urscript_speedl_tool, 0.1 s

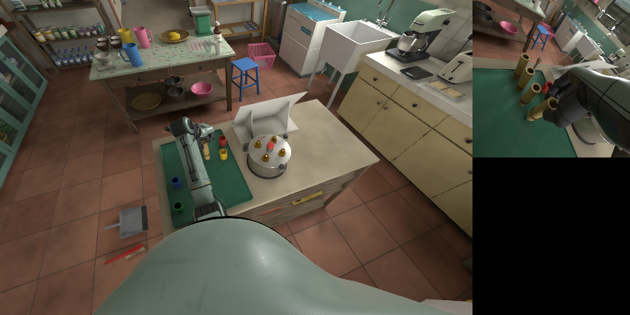R -165 702 600, 0 100 0, 43 0 90, 21, tips 19 35 148, 31 75 150, 8 75 150, -13 49 71. Base. Head -9 54. Camera 1653, 0 81 59, 100 0 0

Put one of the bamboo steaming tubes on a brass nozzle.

speedl(in_tool([-0.107, 0.069, -0.184, 0.05, -0.01, -0.17]), a=5)
rq_move(242)
set_thumb([0.000, 0.000, 0.000])
set_index([0.000, 0.000, 0.000])
set_middle([0.000, 0.000, 0.000])
set_ring([0.000, 0.000, 0.000])
set_base([0.000, 0.000, 0.00])
set_head([0.00, 0.00])
